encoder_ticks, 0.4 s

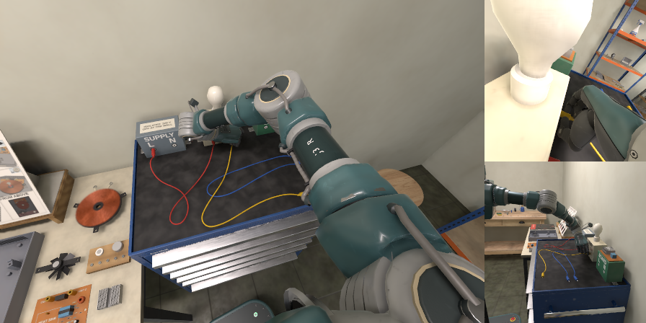R joints 87 17 -125 62 -113 92 -21, 647 -236 990, 24 -24 -94, -21 -96 19, 0, tips 17 36 105, 19 56 108, 7 45 63, -10 43 56, -22 42 51. Torso joints 851. Base. Head -25 52. Camera 121 -34 1566, 56 -26 -78, -42 -91 0
3034,2240,622,2751,764,3094,1810,0,17,36,105,19,56,108,7,45,63,-10,43,56,-22,42,51,851,0,0,2048,1768,2635

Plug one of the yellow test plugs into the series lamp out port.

3023,2219,625,2688,764,3079,1774,0,22,60,89,24,33,89,7,45,63,-10,43,56,-22,42,52,851,0,0,2048,1768,2635
